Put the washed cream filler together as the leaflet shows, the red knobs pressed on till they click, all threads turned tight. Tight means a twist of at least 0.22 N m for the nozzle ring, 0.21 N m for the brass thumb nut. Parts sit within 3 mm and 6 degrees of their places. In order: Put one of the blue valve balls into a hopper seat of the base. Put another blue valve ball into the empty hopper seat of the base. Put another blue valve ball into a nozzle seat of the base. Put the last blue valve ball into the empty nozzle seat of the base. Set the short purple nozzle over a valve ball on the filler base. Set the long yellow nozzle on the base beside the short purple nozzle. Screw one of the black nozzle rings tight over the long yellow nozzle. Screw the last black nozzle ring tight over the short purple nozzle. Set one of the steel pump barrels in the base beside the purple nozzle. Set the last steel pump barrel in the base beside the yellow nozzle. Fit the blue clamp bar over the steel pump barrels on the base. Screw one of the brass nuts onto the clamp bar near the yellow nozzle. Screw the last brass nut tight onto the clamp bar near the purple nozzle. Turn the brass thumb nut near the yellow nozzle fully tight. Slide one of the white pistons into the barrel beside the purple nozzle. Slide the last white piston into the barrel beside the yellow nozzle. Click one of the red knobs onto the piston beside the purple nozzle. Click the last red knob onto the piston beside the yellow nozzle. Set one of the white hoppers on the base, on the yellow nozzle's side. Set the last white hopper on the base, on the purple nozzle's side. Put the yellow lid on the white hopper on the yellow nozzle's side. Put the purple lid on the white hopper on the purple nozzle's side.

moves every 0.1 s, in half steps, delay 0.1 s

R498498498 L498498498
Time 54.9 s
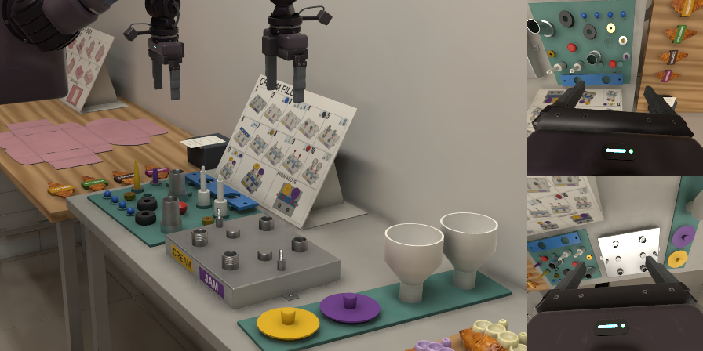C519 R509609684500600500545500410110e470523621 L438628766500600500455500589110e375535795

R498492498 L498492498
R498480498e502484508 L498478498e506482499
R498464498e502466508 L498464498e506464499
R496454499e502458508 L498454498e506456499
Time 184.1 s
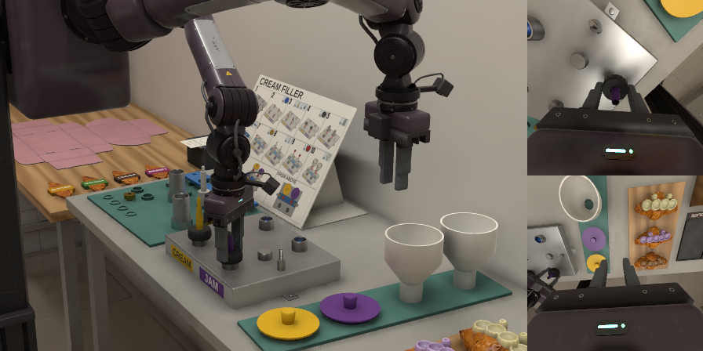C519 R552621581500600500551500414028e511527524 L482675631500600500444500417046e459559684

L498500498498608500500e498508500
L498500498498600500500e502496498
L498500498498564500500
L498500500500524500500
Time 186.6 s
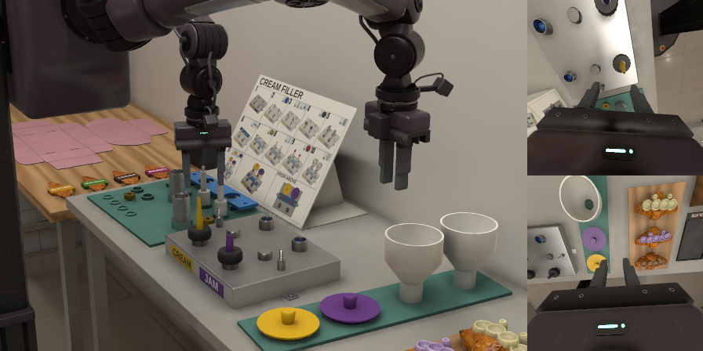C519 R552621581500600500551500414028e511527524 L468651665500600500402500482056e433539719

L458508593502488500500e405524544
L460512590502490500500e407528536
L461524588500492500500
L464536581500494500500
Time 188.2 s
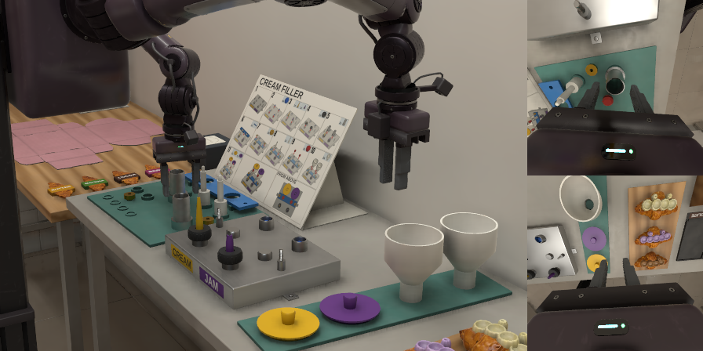C519 R552621581500600500551500414028e511527524 L452670704500600500405500468056e401553731

L498536498
L498526498
L498512498
hold
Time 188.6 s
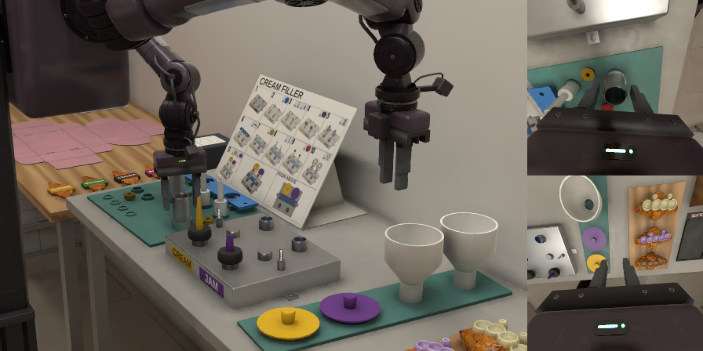C519 R552621581500600500551500414028e511527524 L452679704500600500405500468056e404558730

hold
L498498500500500500460
L498498500500500500460
L498498500500500500460
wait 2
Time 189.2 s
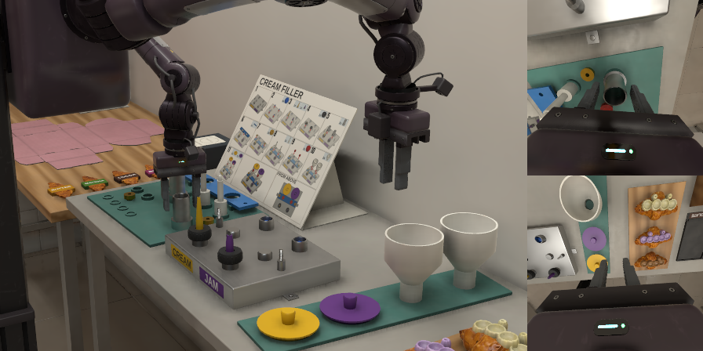C519 R552621581500600500551500414028e511527524 L452679704500600500405500468051e404558730

L498500498500500500460
L498500498500500500490
L498500498500500500490
L498496498500500500490
L498484498
L500466500
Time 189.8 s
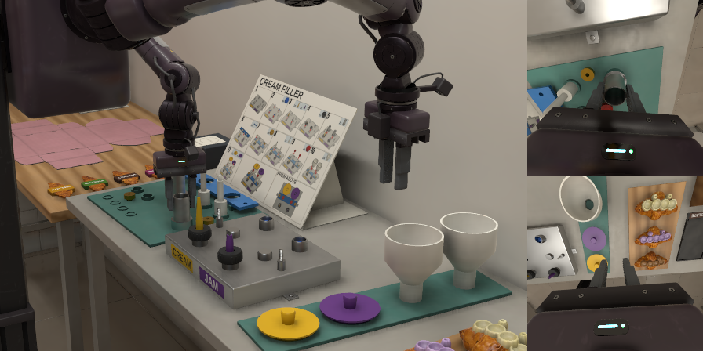C519 R552621582500600500551500414028e511527524 L451679704500600500405499468038e404558730

L503442495
L507424486
L522424467
L536430449
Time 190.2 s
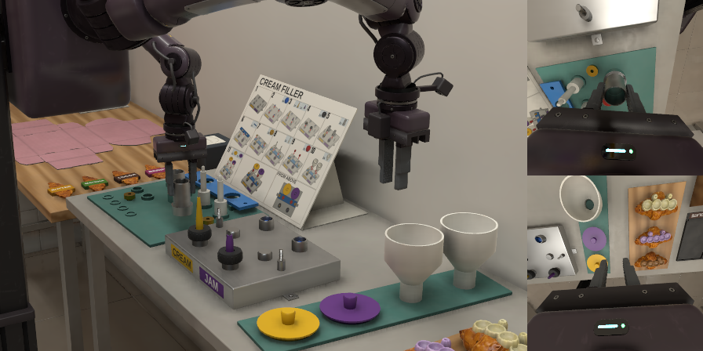C519 R552621582500600500551500414028e511527524 L453668702500600500405500468038e400553731

L546444435e563482489
L552460428e578488482
L558472425e585498474
L557480423e585502468
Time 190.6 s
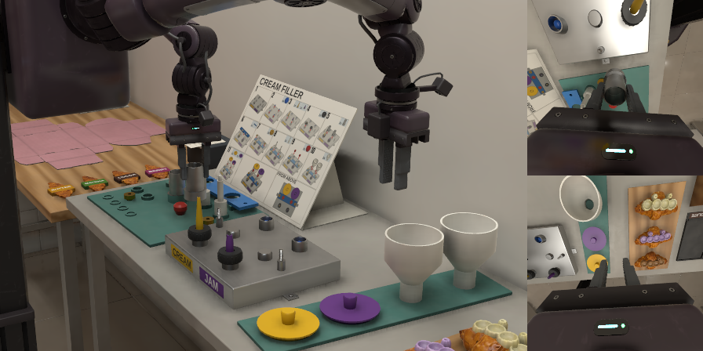C519 R552621581500600500551500414028e511527524 L462655689499600500405499468038e412549729

L553484421
L553486421
L555486423
L555486423500500498500
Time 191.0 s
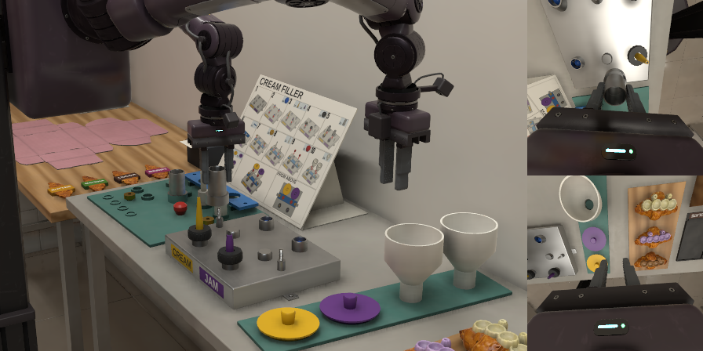C519 R552621581500600500551500414028e511527524 L476652672499600500405499468038e431550720

L557490423
L555496423
L554506425
L551516430
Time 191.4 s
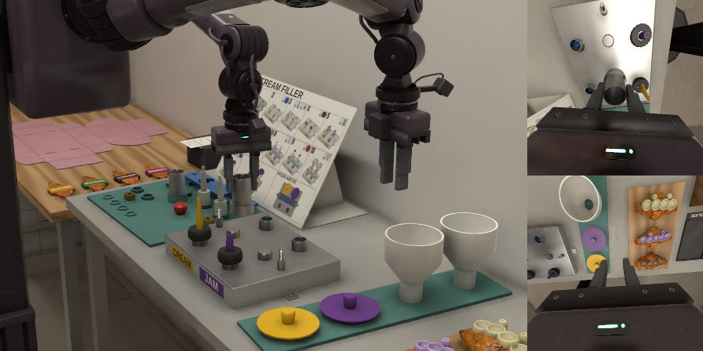C519 R552621581500600500551500414028e511527524 L489651654499600500405499468038e446552707

L540528445
L525538462
L510536481
L501526496
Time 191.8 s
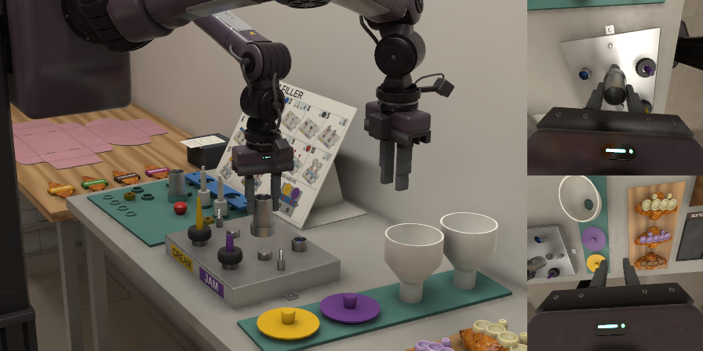C519 R552622581500600500551500414028e511527524 L499658641500600500405500468038e455558693

L498512500
hold
hold
hold
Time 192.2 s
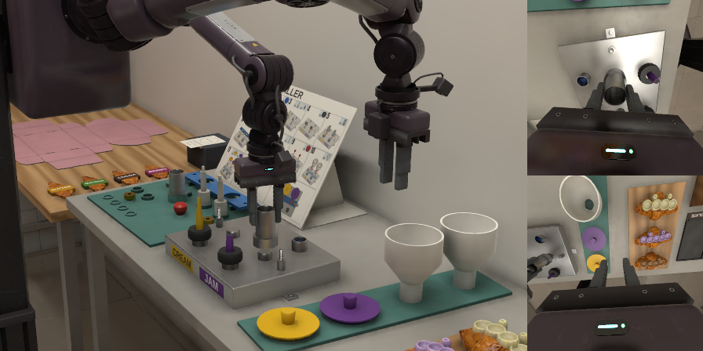C519 R552621582500600500551500414028e511527524 L499662641500600500405500468038e456560691

L496504501
L496512501
L496516501
L496514501
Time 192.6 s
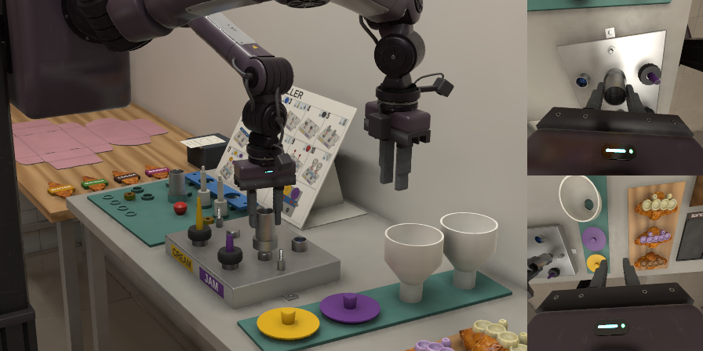C519 R552621581500600500551500414028e511527524 L499664641500600500405500468038e456561691

L496514499
L496512499
L496512501
L496512501
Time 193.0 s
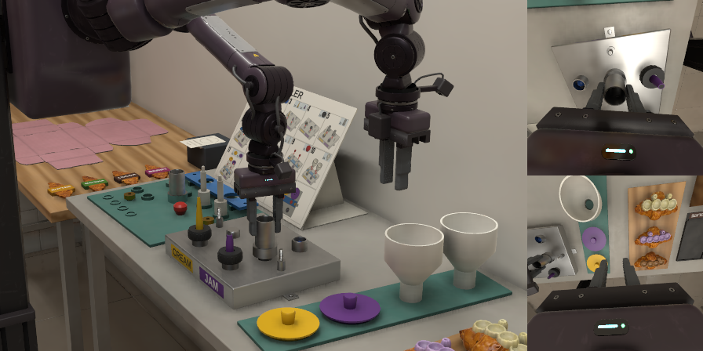C519 R552621581500600500551500414028e511527524 L499667641500600500405500468038e456563690

hold
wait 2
L498498500500500500514
hold
hold
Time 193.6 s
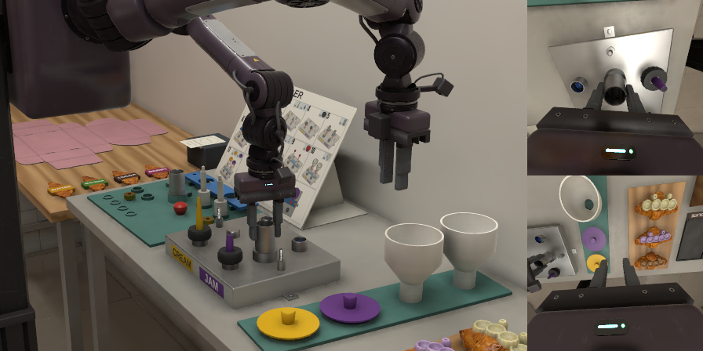C519 R552621581500600500551500414028e511527524 L499669641500600500405500468038e456564689

hold
hold
hold
L495490503
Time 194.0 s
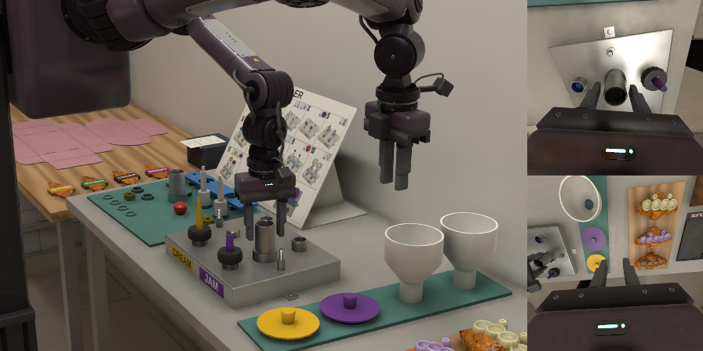C519 R552621581500600500551500414028e511527524 L499669640500600500405500468052e456564689

L495474505
L489456515500500500504
L480442531500498500500
L470444553500496500500
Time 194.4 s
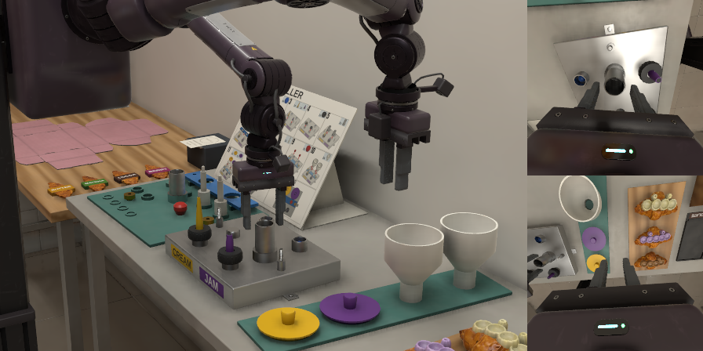C519 R552622581500600500551500414028e511527524 L498662643500600500405500468056e455561692

L459458576500494500500
L453474587500490500500
L450488592500488500500
L450498592500488500500
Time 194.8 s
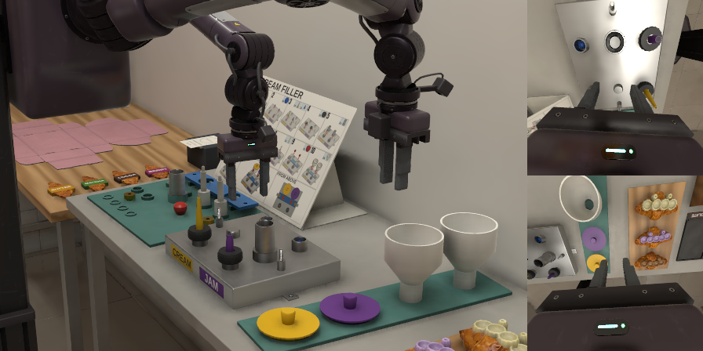C519 R552621581500600500551500414028e511527524 L489654660500600500407500462056e446554707

L449502590500486500500
L449504590500484502500
L450504592500484502500e431488543
L452504592500484500500e432486537
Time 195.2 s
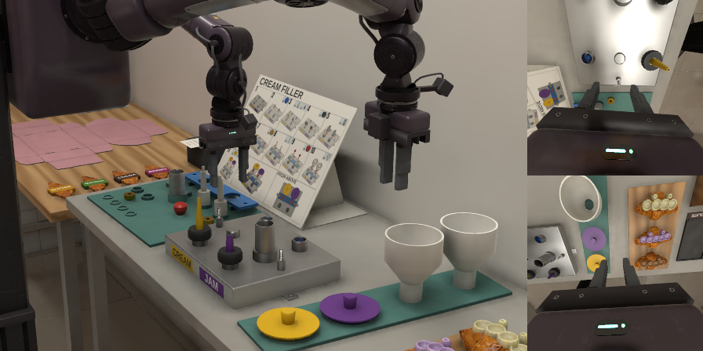C519 R552621581500600500551500414028e511527524 L479655680500600500412500452056e430552721

L449504590500482500500
L450504592500482500500
L450504592500484500500
L450504592500484500500
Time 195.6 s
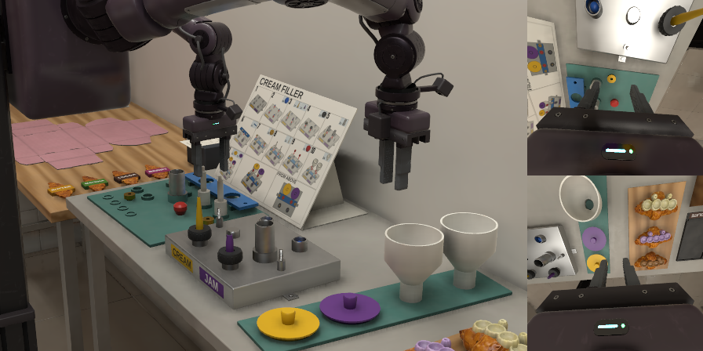C519 R552621581500600500551500414028e511528524 L469656698500600500419500442056e412550729

L449504590500484500500
L451504590502484500500
L451504590502486500500
L451504590500488500500
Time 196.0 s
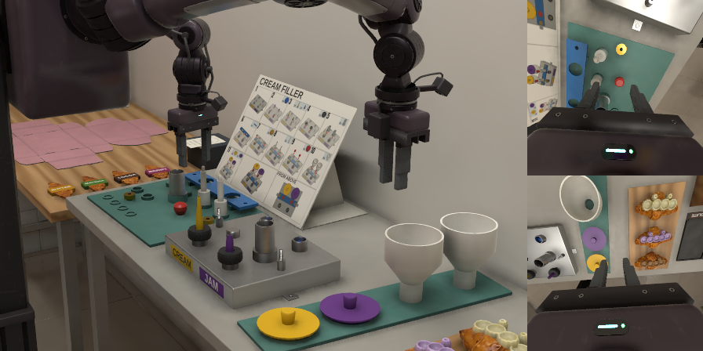C519 R552621582500600500551500414028e511528524 L457657721500600500427500431056e396549732

L451508590500490500500e467494501
L456516583500492500500
L463524569500494500500
L471530547500496500500
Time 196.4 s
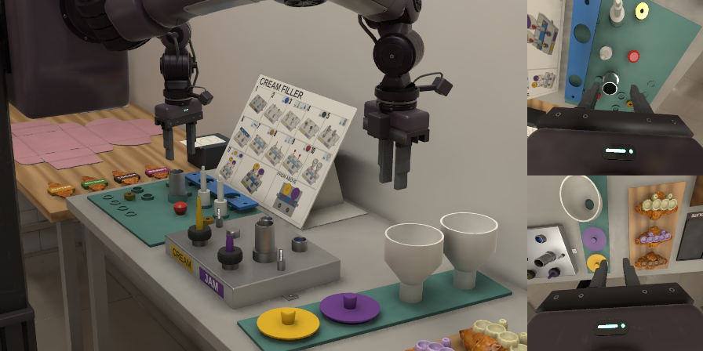C519 R552621582500600500551500414028e511527524 L448660741500600499433500426056e387548732

L485530524502498500500
L493522508
hold
hold
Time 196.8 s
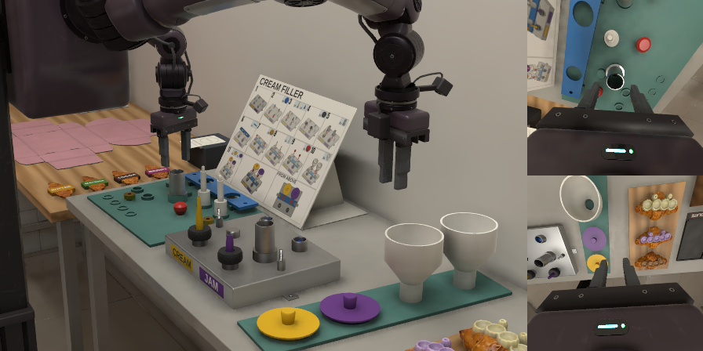C519 R552621582500600500551500414028e511527524 L445666746500600500434500425056e387551732

hold
hold
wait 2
L499500496
hold
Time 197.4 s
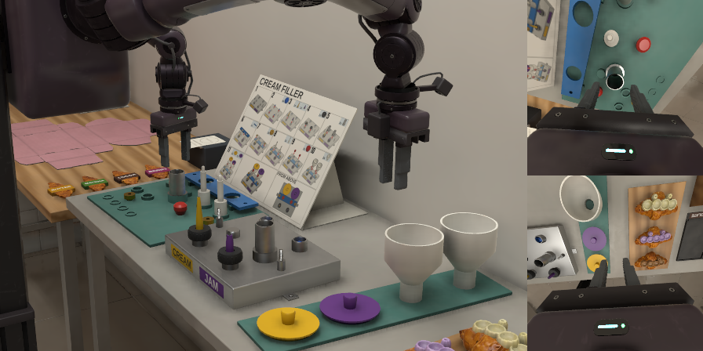C519 R552621582500600500551500414028e511527524 L445666746500600500434500425056e387551732

hold
hold
L500514498
L500532498
L500542498
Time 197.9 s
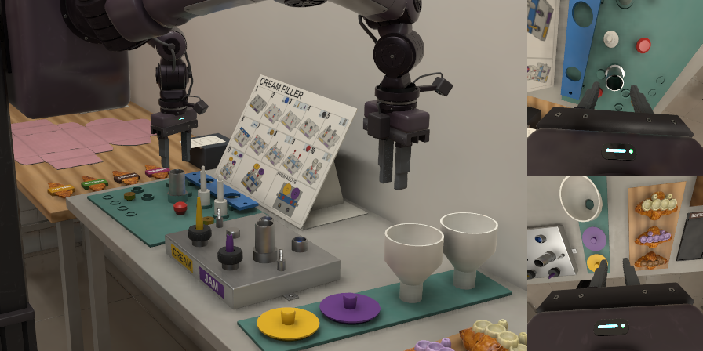C519 R552621582500600500551500414028e511527524 L445668746500600500434500425056e388551732

L500542498
L500536498
L498526498
L498512498
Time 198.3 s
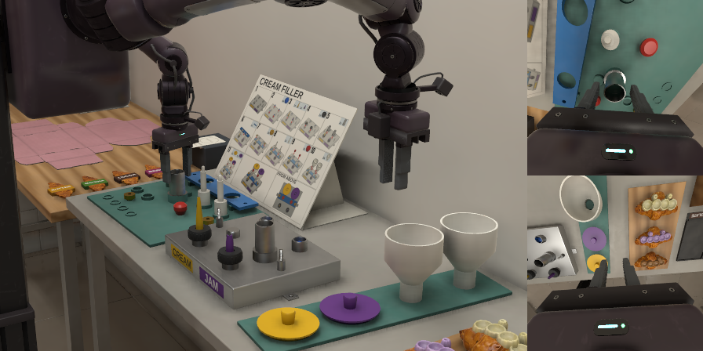C519 R552621582500600500551500414028e511527524 L445677746500600500434500425056e392556731

hold
hold
L498498498500498500460
L498498500500498500460
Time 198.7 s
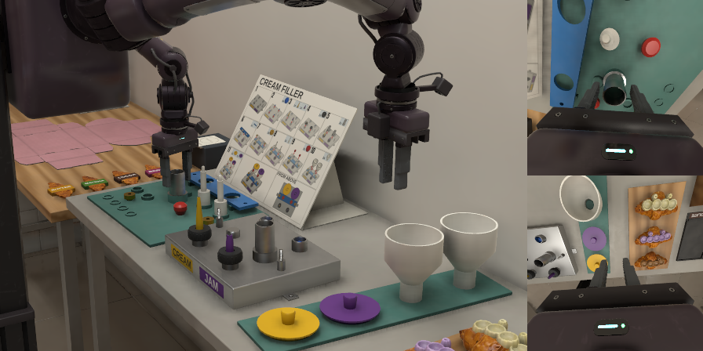C519 R552621582500600500551500414028e511527524 L445679745500600500434500425056e393556731

L500498500500500500460
L500498498500500500460
L497498496500500500461
hold
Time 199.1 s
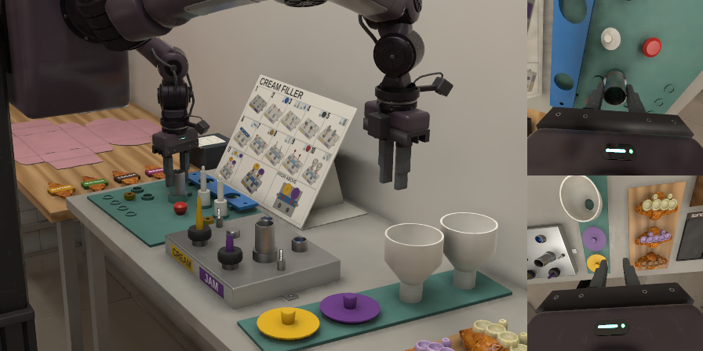C519 R552621582500600500551500414028e511527524 L445679746500600500434500425038e393556731

L498496498
L498480498
L498460498
L500436498
L501416496
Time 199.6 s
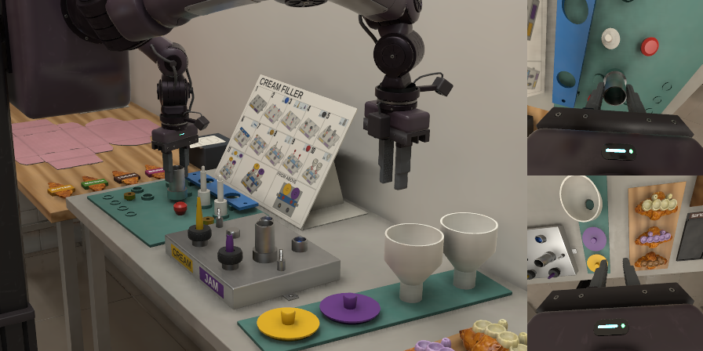C519 R552621582500600500551500414028e511527524 L445675746500600500434500425038e391555731

L505404487
L511404473
L523420452e496472503
L534438429
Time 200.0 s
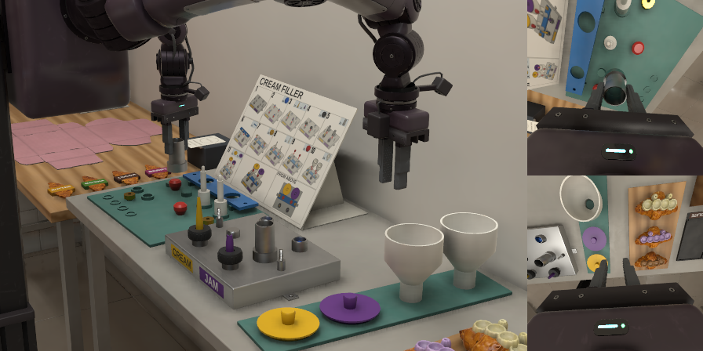C519 R552621582500600500551500414028e511527524 L446656743500600500434500425038e383548732

L539460414
L544476407
L544488405
L544494405
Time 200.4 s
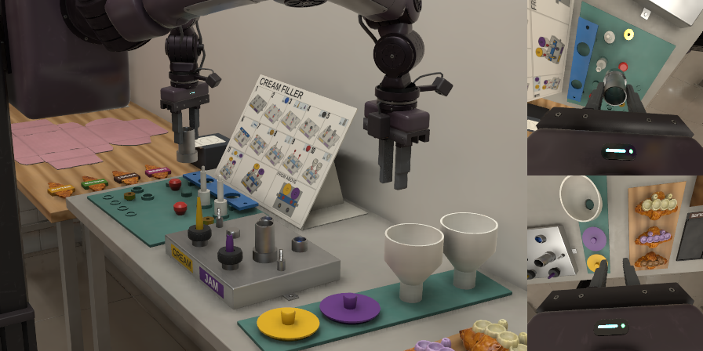C519 R552621582500600500551500414028e511527524 L455646726500600500434500425038e388545732

L542496406e572500493
L542498406e580502490
L544498407e583504485
L542500407e587510478
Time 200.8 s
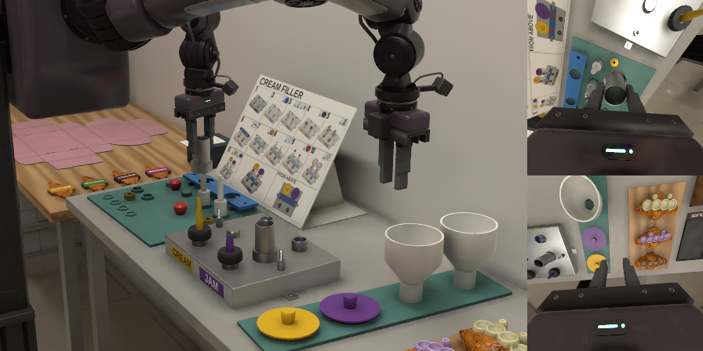C519 R552621582500600500551500414028e511527524 L465646705500600500434500425038e403546731

L542502407e588510471
L540508408
L541518412
L536532417
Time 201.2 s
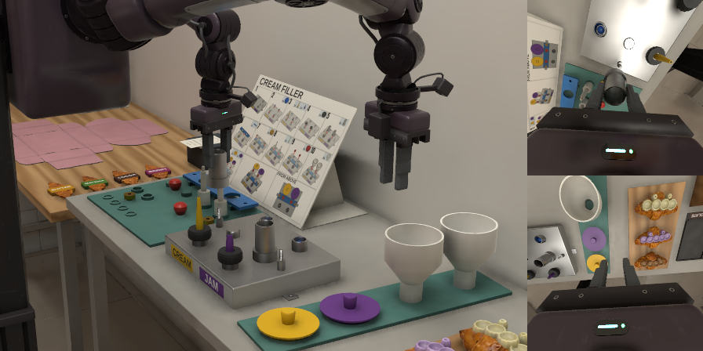C519 R552621581500600500551500414028e511527524 L475648684500600500434500425038e422548725

L528542437
L518546457
L508540478
L499528494
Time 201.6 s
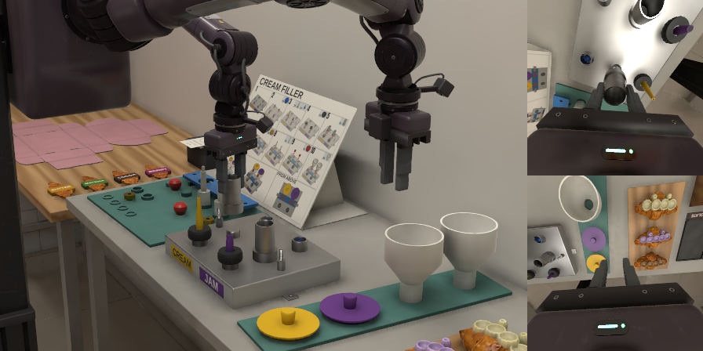C519 R552622581500600500551500414028e511527524 L482657669499600500434500425038e435555716

L496512501
hold
L498496500
hold
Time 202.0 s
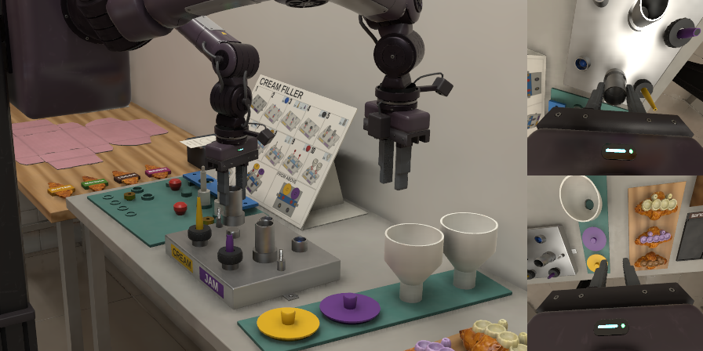C519 R552621581500600500551500414028e511527524 L482661668500600500434500425038e437558715

L498498500
L496506501
L496514503
L496516503
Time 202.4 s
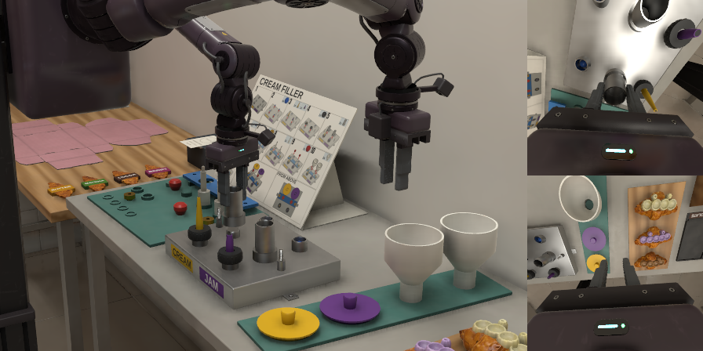C519 R552622581500600500551500414028e511527524 L483662668500600500434500425038e437558715

L496516501
L498514500
L498514500
L496514499
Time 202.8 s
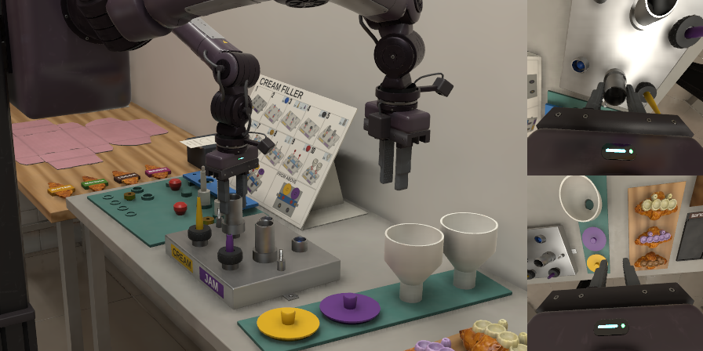C519 R552621581500600500551500414028e511527524 L483666668500600500434500425038e437560714

L498512500
L498504500
hold
hold
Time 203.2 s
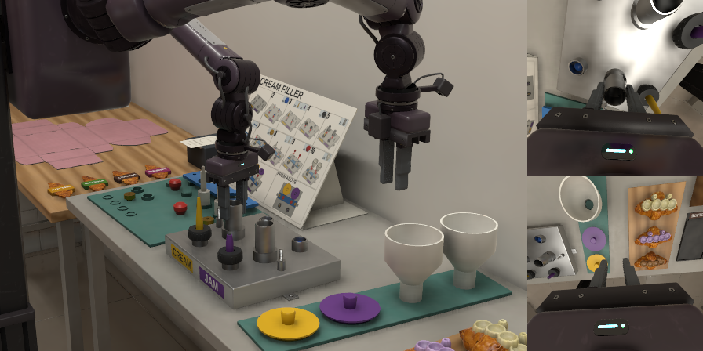C519 R552621581500600500551500414028e511527524 L482669668500600500434500425038e437562713

L498500500500500500514
hold
hold
hold
hold
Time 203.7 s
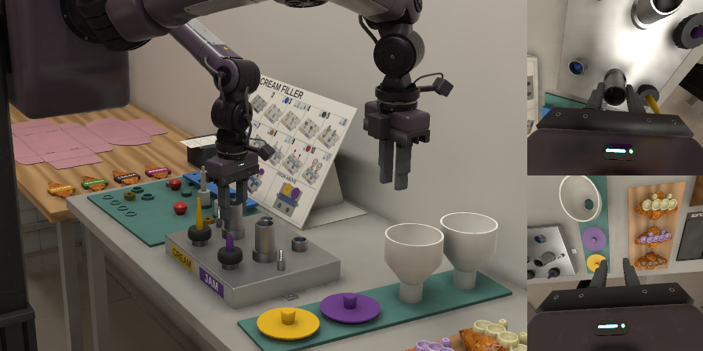C519 R552621581500600500551500414028e511527524 L482669668500600500434500425040e437562713

hold
L496490501
L494474501
L494456509
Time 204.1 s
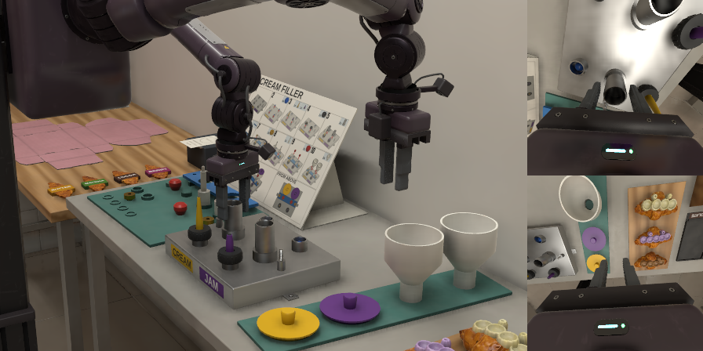C519 R552622581500600500551500414028e511527524 L483668668499600500434500425052e437562713

L492440522500502500500
L491438545500502500512
L486448570500504500500
L482466588500506500500
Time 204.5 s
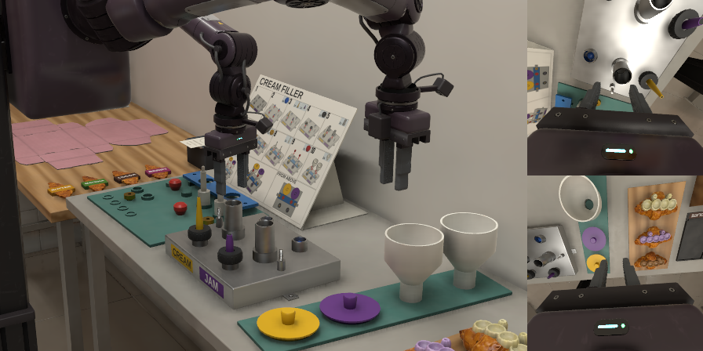C519 R552621581500600500551500414028e511527524 L481656676500600500433500426052e433555718

L479482596500508500500e447470531
L480494598500508500500
L482502598500510500500
L481506596500510500500
